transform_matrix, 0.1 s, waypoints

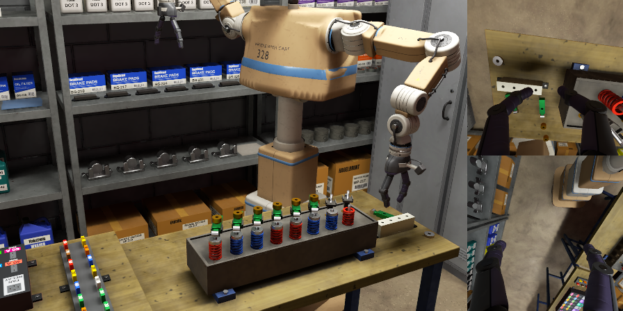R 311 -354 1334, 0 0 -100, 0 100 0, 126, tips 0 -74 146, 0 74 147. L 205 562 953, 0 0 -100, 98 -18 0, 40, tips 0 29 146, 0 -28 147. Base. Camera 1452 1135 1582, -66 -66 -35, -71 71 0
right matrix: -1.000 0.001 -0.002 0.311 0.001 1.000 0.000 -0.354 0.002 0.000 -1.000 1.334; gripper: 0.126; thumb: 0.000 -0.074 0.146; index: 0.000 0.074 0.147
left matrix: 0.181 0.983 -0.001 0.205 0.983 -0.181 0.003 0.562 0.003 -0.002 -1.000 0.953; gripper: 0.040; thumb: 0.000 0.029 0.146; index: 0.000 -0.028 0.147
base: 0.000 0.000 0.000

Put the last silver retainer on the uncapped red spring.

right matrix: -1.000 0.001 -0.001 0.311 0.001 1.000 0.000 -0.355 0.001 0.000 -1.000 1.334
left matrix: 0.181 0.984 -0.001 0.125 0.984 -0.181 0.002 0.599 0.002 -0.001 -1.000 0.910
base: -0.001 0.000 0.000
